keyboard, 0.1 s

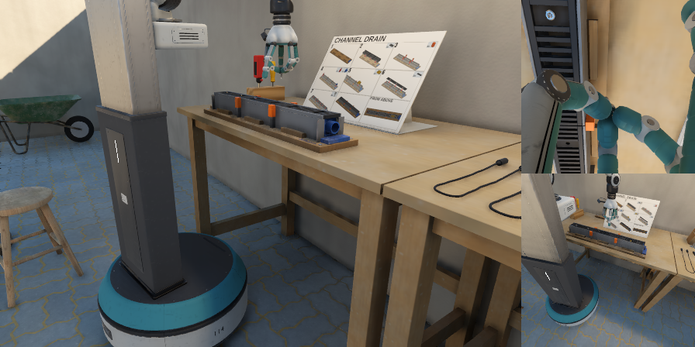R 71 73 1217, 1 100 1, 94 0 -33, 5, tips 0 -9 133, 90 -29 144, 8 8 134, -6 8 133, -90 -29 145. Base. Camera 1100, 0 34 94, 100 1 0

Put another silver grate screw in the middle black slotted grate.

> a8 f9 s21 x4
